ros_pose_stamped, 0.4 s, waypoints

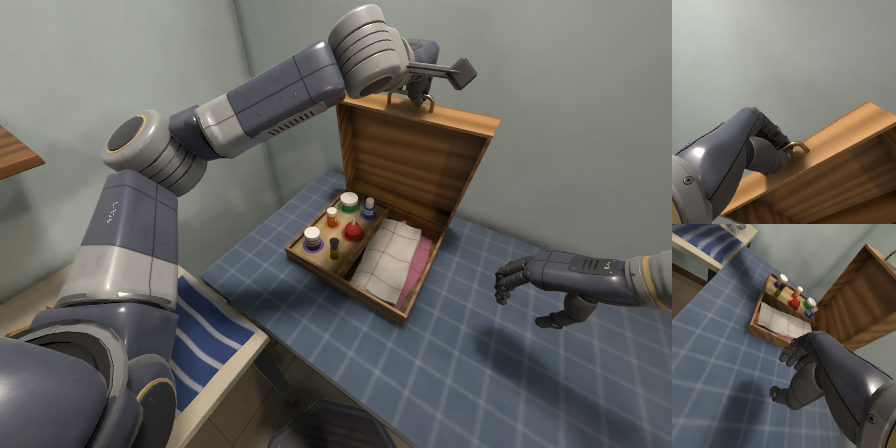R 337 -247 163, -1 0 -100, 57 82 0, 41, tips 15 19 124, 21 75 125, 4 75 125, -13 75 122, -27 78 109. L 631 -47 373, 56 -23 -80, -74 30 -60, 0, tips 15 -40 124, 20 -50 125, 4 -48 125, -12 -53 120, -28 -51 109. Base. Head 11 46. Camera 112 14 533, 68 14 -72, 20 -98 0
right_pose: {position: {x: 0.3369, y: -0.2475, z: 0.1629}, orientation: {x: -0.301, y: -0.954, z: 0.000, w: 0.003}}
right_gripper: {position: 0.0411}
right_thumb: {thumb_x: 0.0145, thumb_y: 0.0187, thumb_z: 0.1242}
right_index: {index_x: 0.0210, index_y: 0.0749, index_z: 0.1252}
right_middle: {middle_x: 0.0040, middle_y: 0.0748, middle_z: 0.1254}
right_ring: {ring_x: -0.0127, ring_y: 0.0753, ring_z: 0.1218}
right_little: {little_x: -0.0275, little_y: 0.0776, little_z: 0.1093}
left_pose: {position: {x: 0.6306, y: -0.0472, z: 0.3734}, orientation: {x: -0.531, y: 0.786, z: -0.263, w: 0.176}}
left_gripper: {position: 0.0000}
left_thumb: {thumb_x: 0.0154, thumb_y: -0.0395, thumb_z: 0.1239}
left_index: {index_x: 0.0195, index_y: -0.0500, index_z: 0.1253}
left_middle: {middle_x: 0.0037, middle_y: -0.0484, middle_z: 0.1247}
left_ring: {ring_x: -0.0118, ring_y: -0.0535, ring_z: 0.1204}
left_little: {little_x: -0.0279, little_y: -0.0512, little_z: 0.1090}
base: {forward: 0.0000, left: 0.0000, turn_left: 0.000}
head: {pan: 0.199, tilt: 0.800}

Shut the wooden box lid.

right_pose: {position: {x: 0.3368, y: -0.2471, z: 0.1626}, orientation: {x: -0.300, y: -0.954, z: -0.001, w: 0.004}}
right_gripper: {position: 0.0413}
right_thumb: {thumb_x: 0.0147, thumb_y: 0.0187, thumb_z: 0.1242}
right_index: {index_x: 0.0210, index_y: 0.0750, index_z: 0.1252}
right_middle: {middle_x: 0.0041, middle_y: 0.0749, middle_z: 0.1254}
right_ring: {ring_x: -0.0127, ring_y: 0.0754, ring_z: 0.1217}
right_little: {little_x: -0.0274, little_y: 0.0775, little_z: 0.1093}
left_pose: {position: {x: 0.5995, y: -0.0350, z: 0.3671}, orientation: {x: -0.530, y: 0.781, z: -0.277, w: 0.179}}
left_thumb: {thumb_x: 0.0193, thumb_y: -0.0684, thumb_z: 0.1095}
left_index: {index_x: 0.0189, index_y: -0.0338, index_z: 0.1178}
left_middle: {middle_x: 0.0042, middle_y: -0.0455, middle_z: 0.1233}
left_ring: {ring_x: -0.0125, ring_y: -0.0533, ring_z: 0.1203}
left_little: {little_x: -0.0266, little_y: -0.0491, little_z: 0.1083}
base: {forward: 0.0000, left: 0.0001, turn_left: 0.001}
head: {pan: 0.205, tilt: 0.800}
